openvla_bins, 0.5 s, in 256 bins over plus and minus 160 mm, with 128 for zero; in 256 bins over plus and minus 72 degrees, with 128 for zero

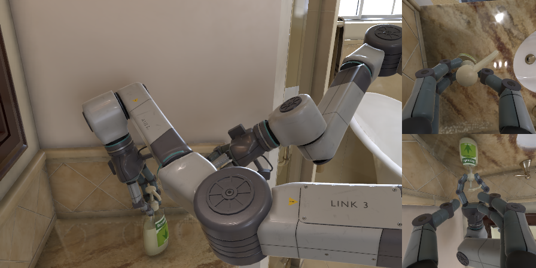R -3 78 777, -81 46 36, -18 39 -90, 29, tips 0 -24 145, 12 22 146, -12 22 146. L -115 162 826, 36 86 36, -7 41 -91, 17, tips 0 16 144, 12 -19 146, -12 -17 146. Camera 619, -1 -91 -42

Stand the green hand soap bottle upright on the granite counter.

128 128 128 128 128 128 60 128 128 128 128 128 128 128 128 128 128 129 128 128 128 128 74 128 158 138 128 102 135 128 104 134
